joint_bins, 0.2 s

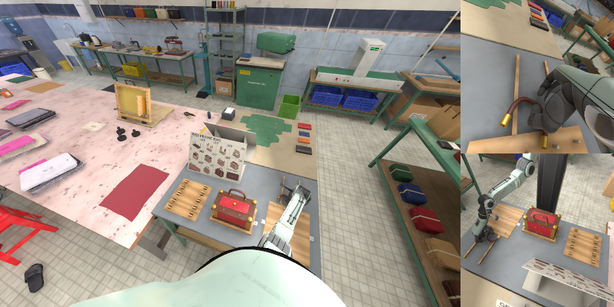R joints 15 25 59 3 -52 11, 716 -135 13, -3 18 -98, 91 -41 -10, 14, tips 22 33 129, 23 79 130, 8 53 90, -13 49 80. Torso joints 767. Base. Head 23 46. Camera 104 31 940, 64 27 -72, 39 -92 0

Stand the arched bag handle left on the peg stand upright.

128 129 121 128 134 127 30 128 128 128 128 128 128 128 128 128 128 128 128 128 128 128 128 128 128
